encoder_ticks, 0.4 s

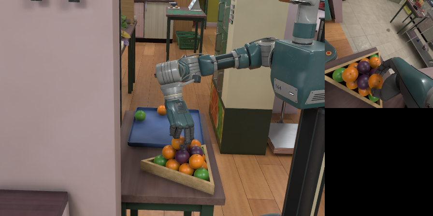R joints 77 16 -69 78 90 -85 -40, 542 72 883, 3 -21 -98, -17 96 -21, 38, tips 15 18 124, 24 71 125, 6 71 125, -10 43 56, -22 42 51. Torso joints 595. Camera 973 1044 1419, -33 -87 -37, -94 34 3
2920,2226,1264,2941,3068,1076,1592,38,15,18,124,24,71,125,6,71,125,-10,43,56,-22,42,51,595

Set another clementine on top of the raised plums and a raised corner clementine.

2920,2226,1264,2941,3068,1076,1592,39,15,17,124,24,72,126,6,73,125,-10,44,55,-21,41,51,595
